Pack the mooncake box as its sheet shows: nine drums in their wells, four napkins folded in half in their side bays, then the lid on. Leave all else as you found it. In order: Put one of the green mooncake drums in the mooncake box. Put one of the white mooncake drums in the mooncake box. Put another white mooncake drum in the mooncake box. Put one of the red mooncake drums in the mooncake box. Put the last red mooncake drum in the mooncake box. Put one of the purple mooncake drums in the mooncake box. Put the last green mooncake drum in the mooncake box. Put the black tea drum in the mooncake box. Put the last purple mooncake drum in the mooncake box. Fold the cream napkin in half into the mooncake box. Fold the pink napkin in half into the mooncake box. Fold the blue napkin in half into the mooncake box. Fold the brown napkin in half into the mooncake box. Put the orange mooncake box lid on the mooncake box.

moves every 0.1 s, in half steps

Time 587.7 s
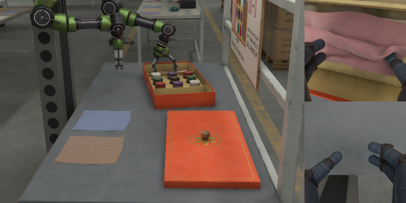C520 R457633760500600500504500400041t500470646i512528647m488529647e375565721 L519658816522598502403522489095t500557646i512445647m488445646e445570835

L499498484501500496500
L501498483
L502498481
L502498481
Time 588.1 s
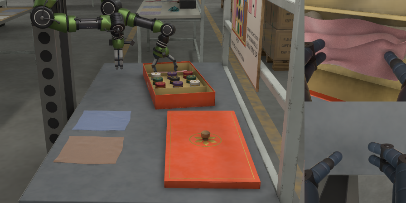C520 R457633760500600500504500400041t500470646i512528647m488529647e375565721 L519658813524597503403524490095t500557646i512445647m488445646e444570835

L502500481
L502500481
L502500481
L500498480
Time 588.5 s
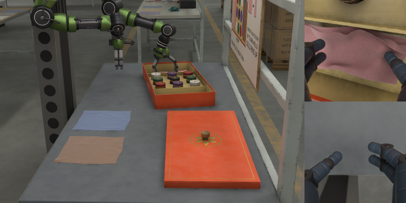C520 R457633760500600500504500400041t500470646i512528647m488529647e375565721 L520658810524597503404524489095t500557646i512445647m488445646e446570834

L501498483
L501498483
L500498487
L500498490
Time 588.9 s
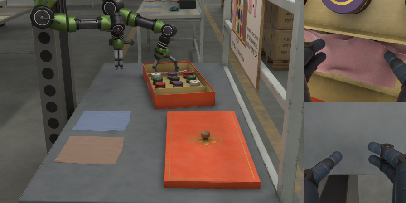C520 R457633760500600500504500400041t500470646i512528647m488529647e375565721 L520658807524597503404524489095t500557646i512445647m488445646e447570833

hold
hold
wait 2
L497500500
L497498500
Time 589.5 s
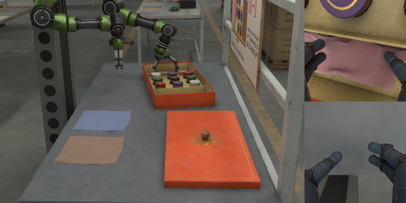C520 R457633760500600500504500400041t500470646i512528647m488529647e375565721 L520658807524597503403524489095t500557646i512445647m488445646e447569833

L497494500
L498486503t500499500i500501500m500501500
L496478505
L496470505t500498500m500502500
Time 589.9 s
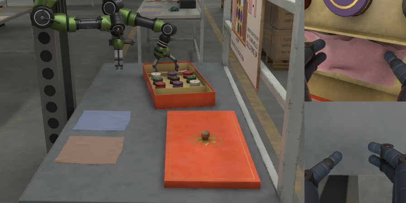C520 R457633760500600500504500400041t500470646i512528647m488529647e375565721 L520656807524597503403524489094t500556645i512445647m488445646e446570833

L496466505t500494501i500505501m500505501
L496464505498498499500t500497500i500502500m500503500
L496462505500494500500t500492500i500506500m500506500
L495460504499486502500t500500499i500500499m500501500
